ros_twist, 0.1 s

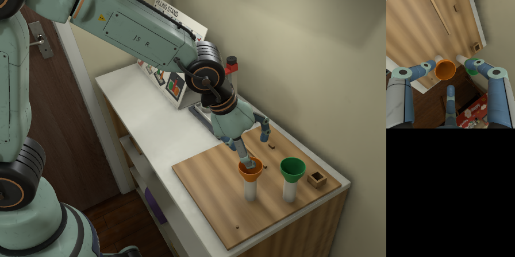R 444 -155 172, 33 -10 -94, 43 -87 24, 66, tips 0 -41 147, 36 20 146, -35 21 147. Base. Camera 115 -603 714, 31 70 -65, 87 -48 -11

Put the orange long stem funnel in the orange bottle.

twist: {linear: {x: -0.011, y: -0.028, z: -0.016}, angular: {x: -0.03, y: 0.00, z: 0.01}}
gripper: {position: 0.067}
thumb: {thumb_x: 0.000, thumb_y: 0.000, thumb_z: 0.000}
index: {index_x: 0.000, index_y: 0.000, index_z: 0.000}
middle: {middle_x: 0.000, middle_y: 0.000, middle_z: 0.000}
cmd_vel: {linear: {x: 0.000, y: 0.000}, angular: {z: 0.00}}
